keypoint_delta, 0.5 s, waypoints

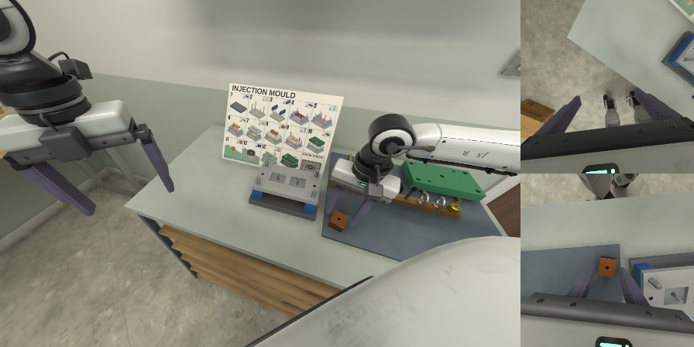R 232 429 270, 0 100 0, -84 0 54, 56. L -250 265 209, 0 100 0, 92 0 40, 128. Base. Camera 489, 0 70 71, 100 0 0

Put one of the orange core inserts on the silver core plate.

R501526500499500500499499500 B500500500
